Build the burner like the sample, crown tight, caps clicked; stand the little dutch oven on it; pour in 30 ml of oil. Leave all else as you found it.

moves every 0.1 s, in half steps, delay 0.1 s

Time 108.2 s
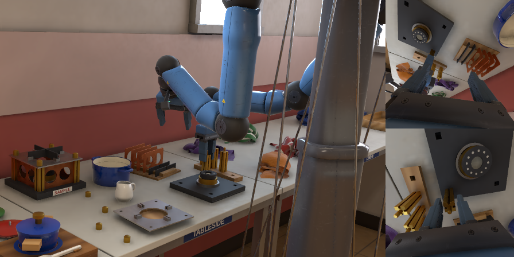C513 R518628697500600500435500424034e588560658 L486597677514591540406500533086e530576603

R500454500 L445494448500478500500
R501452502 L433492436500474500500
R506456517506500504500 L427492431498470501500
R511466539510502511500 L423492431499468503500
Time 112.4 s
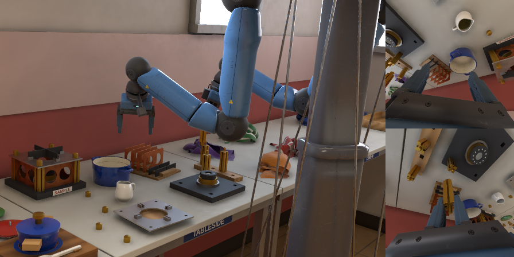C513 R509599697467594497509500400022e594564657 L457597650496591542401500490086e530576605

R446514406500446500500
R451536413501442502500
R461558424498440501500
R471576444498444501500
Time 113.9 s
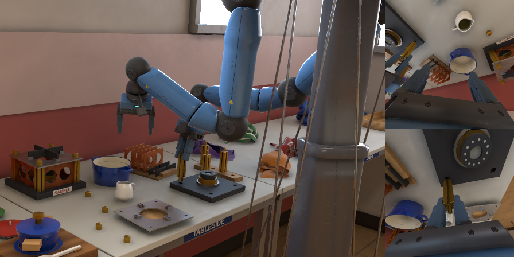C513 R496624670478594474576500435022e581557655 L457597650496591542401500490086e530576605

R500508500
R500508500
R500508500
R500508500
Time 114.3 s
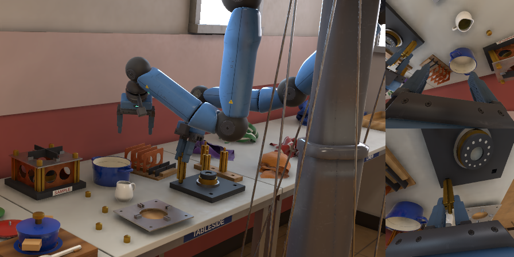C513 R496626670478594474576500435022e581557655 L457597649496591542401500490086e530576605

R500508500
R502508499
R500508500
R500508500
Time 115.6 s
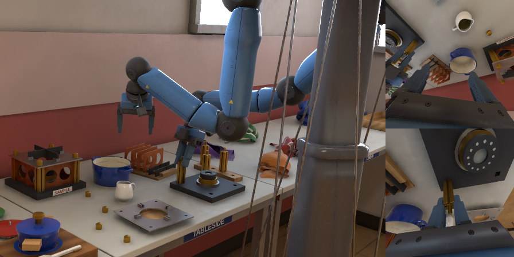C513 R496630670478594474576500435034e580556655 L457597649496591542401500490086e530576605

hold
hold
hold
R502498499
hold
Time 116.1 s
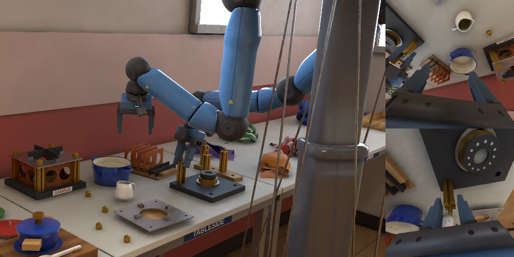C513 R496630670478594474576500435034e580556655 L457597649496591542401500490086e530576605

hold
hold
R500480500
R500458500
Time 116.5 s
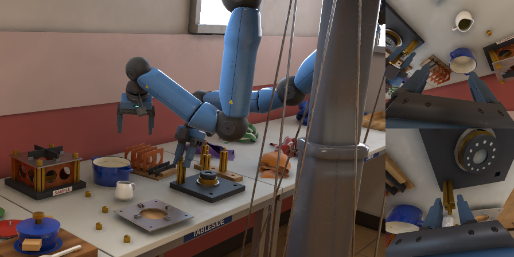C513 R496628671478594474576500435034e581556655 L457597650496591542401500490086e530576605

R500448500
R505448503501500497500
R525458525506500494500
R546474550510502491500
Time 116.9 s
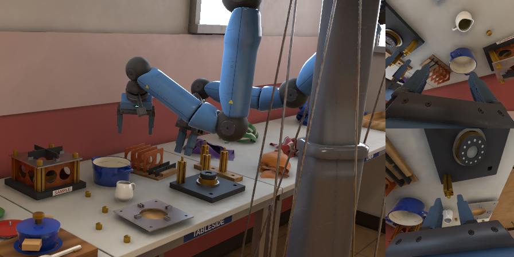C513 R499617674480595477576500435034e583558655 L457597649496591542401500490086e530576605

R562488566511502488500
R571498576511502488500
R572500580513502489500
R572502578513502489500
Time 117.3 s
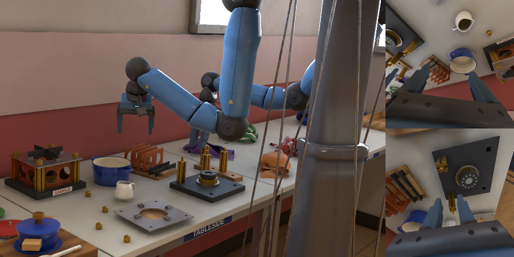C513 R513616689487598485575500433034e590561658 L457597650496591542401500490086e530576605

R572502578511502488500
R572504578511504488503
R571506576515504487500
R565510571515502487500
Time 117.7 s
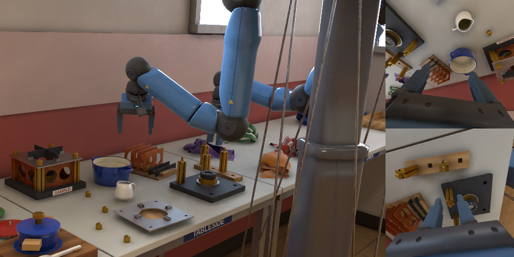C513 R529617707496600495573500432037e595563662 L457597649496591542401500490086e530576605

R548514552510502491500
R530518532507500496500
R513514515
hold
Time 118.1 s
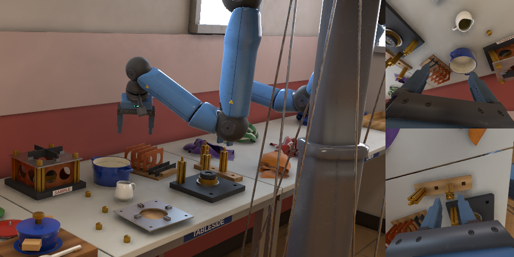C513 R536620715500600500573500431037e597563663 L457597650496591542401500490086e530576605

hold
hold
R499514498499502498500
R499530498
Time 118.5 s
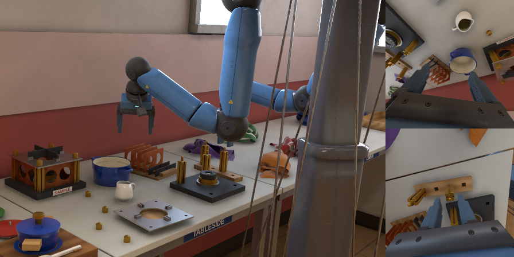C513 R536622715500600500572500431037e597563663 L457597649496591542401500490086e530576605

R499536498
R497536499
R500532500
R500526500
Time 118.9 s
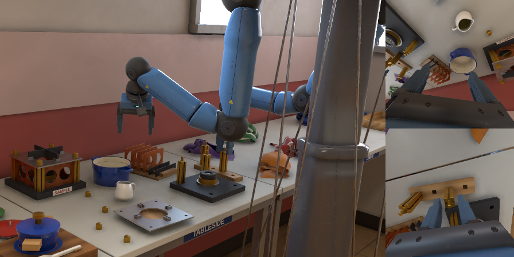C513 R536630715501600500572499431037e596563664 L457597649496591542401500490086e530576605

R500514500
R500504500
hold
R500500500500500500463
hold
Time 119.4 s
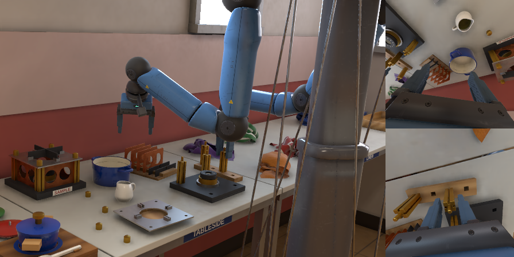C513 R536632715501600500572499431036e596563664 L457597649496591542401500490086e530576605

R500498500
hold
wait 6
R502498499
hold
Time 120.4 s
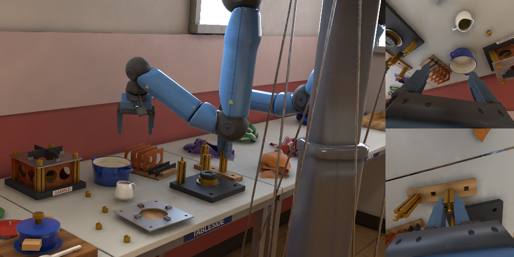C513 R536632715501600500572500431022e596563664 L457597650496591542401500490086e530576605

hold
hold
R500478500
R501462496
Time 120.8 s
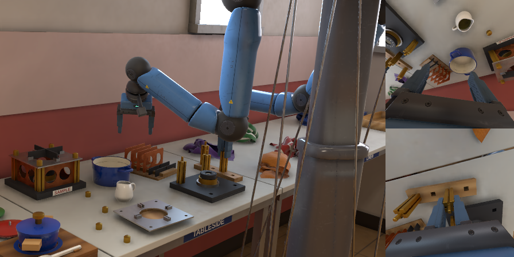C513 R536630715501600500572499431022e596563663 L457597650496591542401500490086e530576605

R505460471
R513466443500498500500
R518478425500496500500
R518488414500496500500
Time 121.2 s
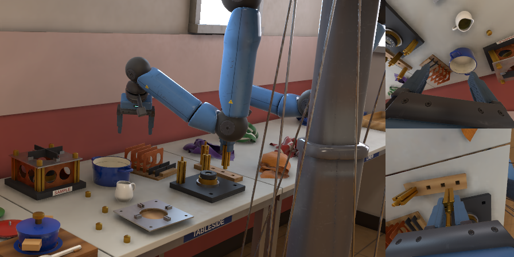C513 R538623704500600500573500432022e602568656 L457597650496591542401500490086e530576605

R519494410500496500500
R519496410
R518500414498498501500
R517504423498496501500
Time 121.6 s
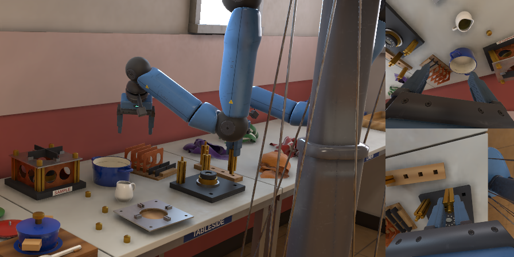C513 R543622684500600501575500434022e612573645 L457597649496591542401500490086e530576605

R512512441
R507516464
R503510484
hold
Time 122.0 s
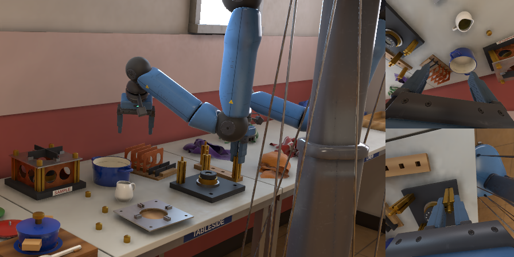C513 R545625675500600500576500434022e616574641 L457597649496591542401500490086e530576605

hold
hold
R500500500
R497502499
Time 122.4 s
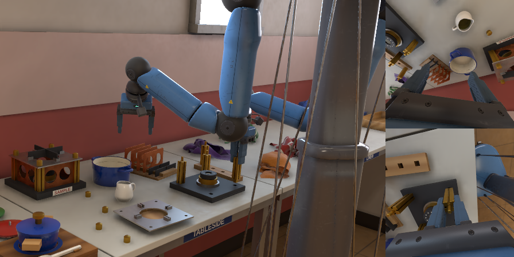C513 R545625675500600500576500434022e616574641 L457597650496591542401500490086e530576605

R497506499
R497508499
R499508498502498499500
R499508498
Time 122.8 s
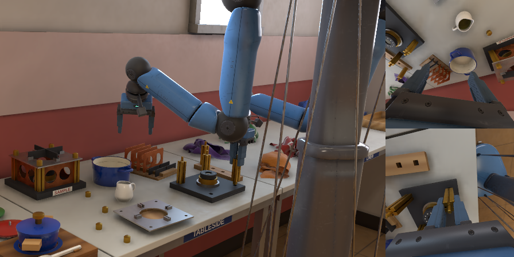C513 R544628675500600501576500435022e616574641 L457597650496591542401500490086e530576605

R500510500500500500500
R500508500
R500508500
R500508500
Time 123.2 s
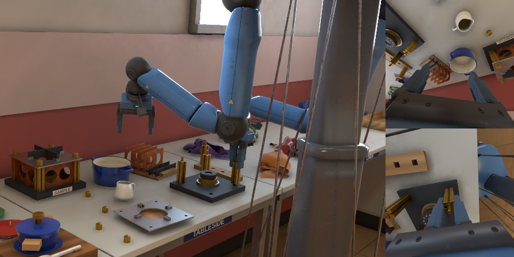C513 R544630675500600500576500435022e616574641 L457597649496591542401500490086e530576605

R500508500
R500504500
hold
hold
R500500500500500500512
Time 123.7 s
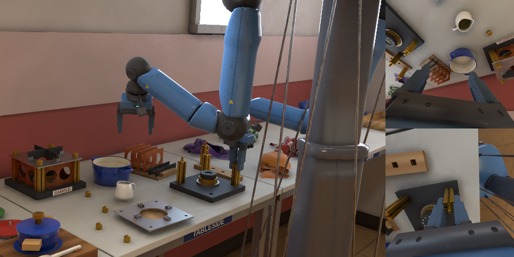C513 R544631675500600500576500435022e616574641 L457597649496591542401500490086e530576605

hold
hold
hold
hold
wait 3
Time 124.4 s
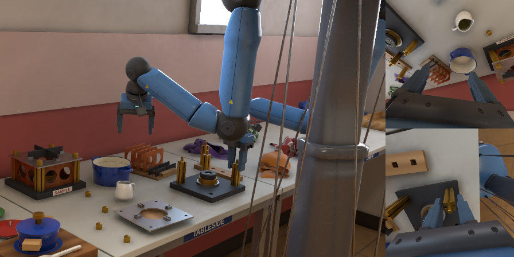C513 R544631675500600500576500435034e616574641 L457597649496591542401500490086e530576605

R500480500
R500460500
R500450500501504502500
R499448503499508503500
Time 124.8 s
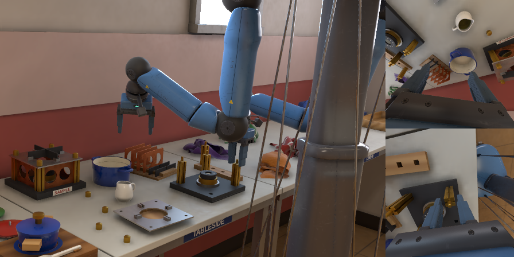C513 R544624675500600501575501434034e616574641 L457597649496591542401500490086e530576605

R491458518500518506500
R481470538499530511500
R474484550499542515500
R469492561500554519500
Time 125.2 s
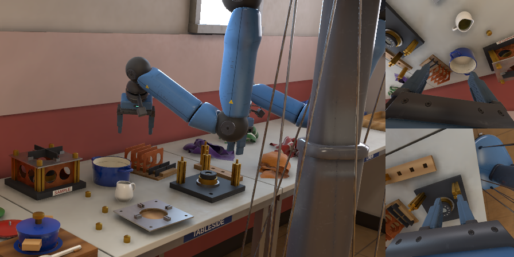C513 R539617684490600501554506416034e614574644 L457597649496591542401500490086e530576605

R465496568499558521500
R462498578499560523500
R460496583501560523500
R460496584500558521500
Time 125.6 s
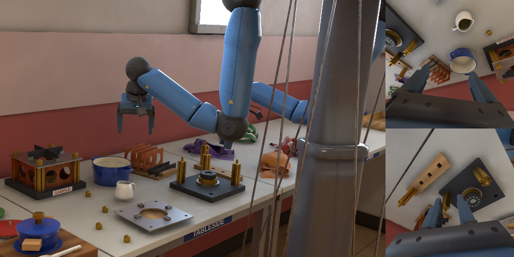C513 R531616701475597509509511401034e610572649 L457597649496591542401500490086e530576605

R461498586501558523500
R461498586501560523503
R464498583501560523500
R467498578501558523500
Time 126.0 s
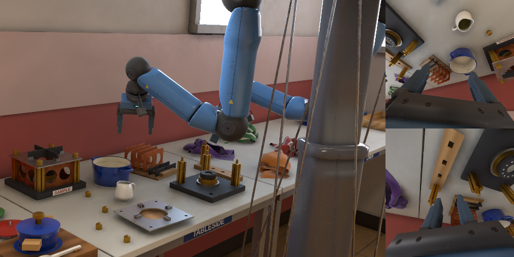C513 R523616718467592520468509406034e604568656 L457597650496591542401500490086e530576605

R472500568500556521500
R476502556500552519500
R483512544501540515500
R487518532501524510500
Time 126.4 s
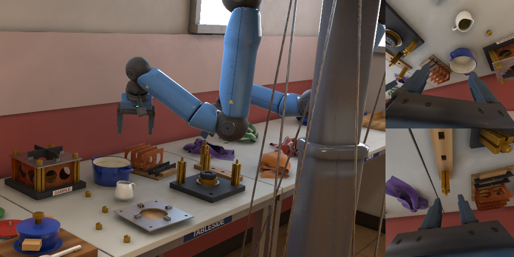C513 R517618732465587534433501426037e600565661 L457597649496591542401500490086e530576605

R493510517499512504500
R497502505
hold
hold
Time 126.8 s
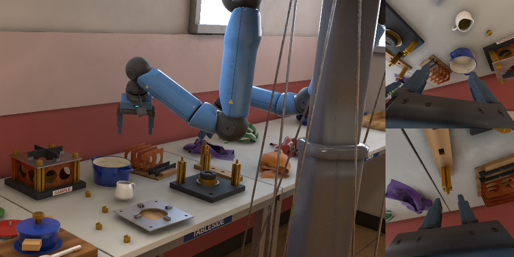C513 R516619734465587534430500428037e598564662 L457597650496591542401500490086e530576605

R502514499503500501500
R503530501
R503536501
R501534502
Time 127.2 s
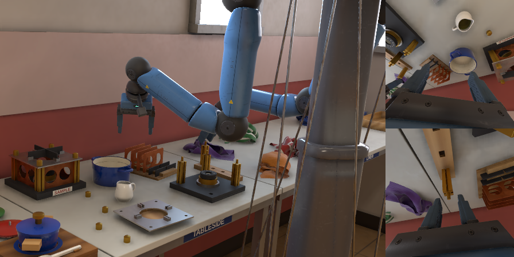C513 R517625734464586535430500428037e599564662 L457597649496591542401500490086e530576605

R500532500
R500526500
R499514498
hold
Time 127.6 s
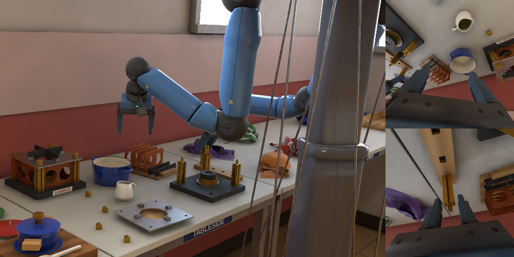C513 R517630734464586535430500429037e598564662 L457597650496591542401500490086e530576605

R502500499
R502500499500500500463
hold
hold
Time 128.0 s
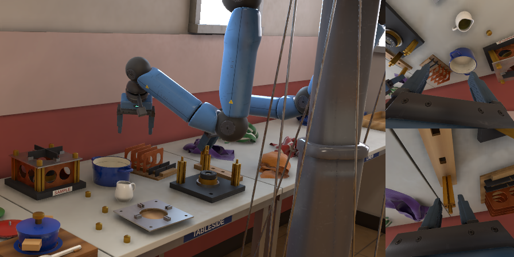C513 R517630734464586535430500429037e598564662 L457597649496591542401500490086e530576605

hold
hold
hold
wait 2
R499476498500496500500
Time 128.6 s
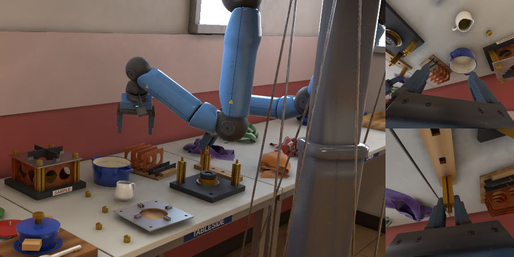C513 R517630734464586535430500429022e598564662 L457597649496591542401500490086e530576605

R500452494500490500500
R497426484500480500500
R499410471500468500500
R500402460500460500500
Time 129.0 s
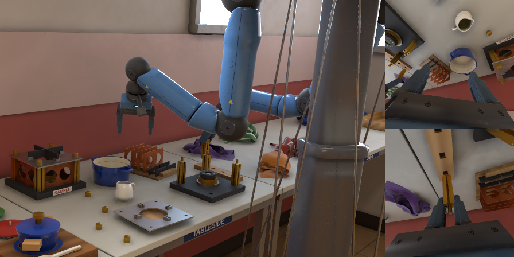C513 R516618731461587531439500421022e601566660 L457597650496591542401500490086e530576605

R500408448500454500500
R499430425500452500500
R499450406500450500500
R501472394500452500500
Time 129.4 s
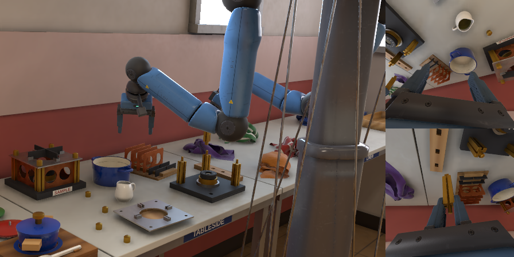C513 R517600714452587513474501403022e604568657 L457597650496591542401500490086e530576605

R501488388500454500500
R503498386500456500500
R503498387498458501500
R505500387498458501500
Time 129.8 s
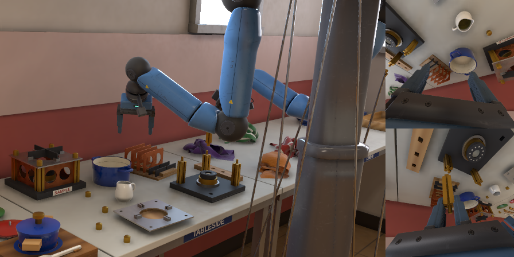C513 R518598693450587499503501400022e610572649 L457597649496591542401500490086e530576605

R505502387500458500500
R506508389500458500500
R505518391498454501500
R506540401498452501500
